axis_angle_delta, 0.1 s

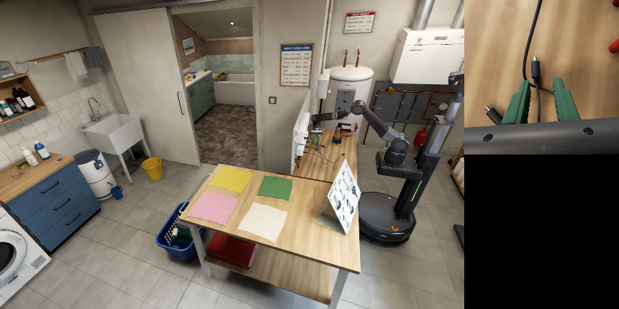R 695 -10 63, -13 54 -83, 97 23 0, 27. Base. Camera 601 1948 1252, 37 -74 -56, -92 -39 -9

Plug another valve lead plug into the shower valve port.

position: 0.1 2.1 -1.8; rotation: -0.63 -0.11 -0.77 1.0
base: 0.0 0.0 0.0
